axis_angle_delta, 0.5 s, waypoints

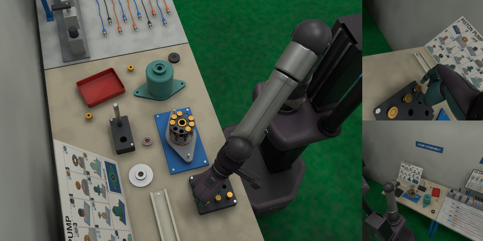R 474 302 927, 0 0 -100, 89 46 0, 14, tips 15 27 124, 15 68 125, 6 44 74, -10 40 66, -21 39 59. Base. Camera 686 576 2022, -17 -46 -87, -96 28 4

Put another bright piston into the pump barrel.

position: 0.0 0.0 -0.7; rotation: -0.19 0.98 0.06 0.1; gripper: 0.4; thumb: 0.0 0.6 0.0; index: 0.0 -0.7 0.0; middle: 0.0 0.0 0.0; ring: 0.0 0.0 0.0; little: 0.1 0.0 -0.1
base: 0.0 0.0 0.0
